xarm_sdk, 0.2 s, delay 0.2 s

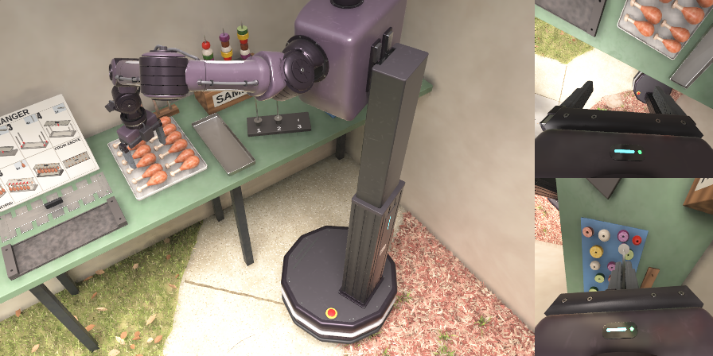R 354 -373 207, 0 -1 -100, 100 -7 0, 5. L 451 430 293, 0 0 -100, 0 -100 0, 110. Base. Camera -452 927 1245, 43 -49 -76, -80 -60 -7
right.set_servo_cartesian([353.9, -373.3, 206.8, 179.9, 0.3, 86.0])
right.set_gripper_position(40)
left.set_servo_cartesian([451.2, 429.5, 292.5, 180.0, 0.1, 0.0])
left.set_gripper_position(850)
base.move(0.0, 0.0, 0.0)

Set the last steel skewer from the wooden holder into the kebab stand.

right.set_servo_cartesian([339.4, -256.0, 206.0, 180.0, 0.0, 124.1])
right.set_gripper_position(1)
left.set_servo_cartesian([451.7, 430.0, 291.9, 180.0, 0.1, 0.0])
base.move(0.0, -0.1, 0.0)
